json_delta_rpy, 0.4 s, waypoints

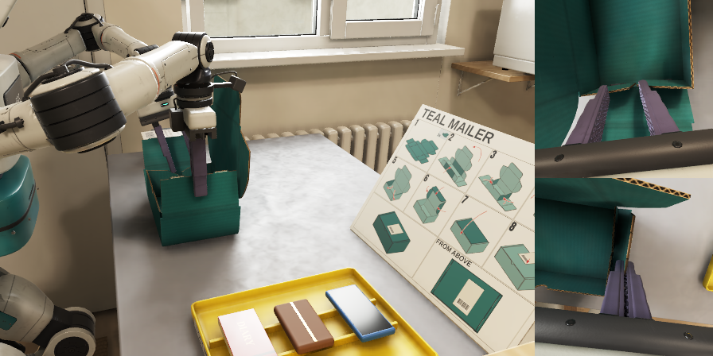R 459 -182 129, 0 0 -100, 1 -100 0, 2. L 468 83 80, 21 -21 -95, -98 -4 -20, 44. Base. Camera 317 -999 500, 30 87 -39, 95 -32 0

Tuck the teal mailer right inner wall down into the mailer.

{"right": {"position": {"x": 1.3, "y": 0.4, "z": -1.3}, "rotation": {"roll": 0.1, "pitch": 0.0, "yaw": 0.0}, "grip": 0.15}, "left": {"position": {"x": -0.2, "y": 1.9, "z": -10.5}, "rotation": {"roll": 0.8, "pitch": 0.6, "yaw": 0.0}, "grip": 0.35}}
